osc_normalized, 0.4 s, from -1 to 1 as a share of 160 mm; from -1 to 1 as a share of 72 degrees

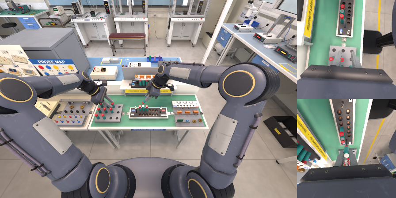R 486 11 186, 0 44 -90, -100 0 0, 17. L 471 243 147, 0 -45 -89, -100 0 0, 30. Base. Head 0 50. Camera 50 1 696, 64 0 -77, 0 -100 0

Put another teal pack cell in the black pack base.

[0.097, -0.105, -0.104, -0.271, -0.002, -0.001, 1.00, 0.076, 0.130, -0.250, 0.274, -0.003, 0.000, 0.46, 0.000, 0.000, 0.000, 0.000, 0.000]
